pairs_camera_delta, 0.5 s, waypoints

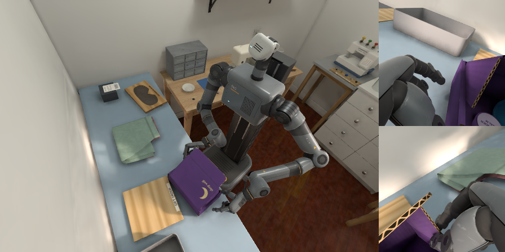R -17 192 1074, -40 92 -4, -90 -38 23, 0, tips 18 36 124, 24 54 126, 6 45 65, -13 42 58. L 151 388 982, -78 12 62, 36 -72 59, 60, tips 17 6 123, 28 -97 125, 6 -44 75, -13 -40 66. Base. Camera 1046, 6 -62 -78

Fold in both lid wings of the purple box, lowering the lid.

R: position x=+0 y=+0 z=+0 rotation rx=+0.1 ry=-0.1 rz=-0.2 thumb thumb_x=+0 thumb_y=+9 thumb_z=-3 index index_x=-1 index_y=-8 index_z=-3 middle middle_x=+0 middle_y=+0 middle_z=+0 ring ring_x=+0 ring_y=+0 ring_z=+0 | L: position x=+21 y=+31 z=-49 rotation rx=+5.3 ry=+6.3 rz=+0.1 grip=-2 thumb thumb_x=-1 thumb_y=+0 thumb_z=+1 index index_x=-1 index_y=+0 index_z=+0 middle middle_x=+0 middle_y=+0 middle_z=+0 ring ring_x=+0 ring_y=+0 ring_z=-1 | base forward=+0 left=+0 turn_left=+0.0
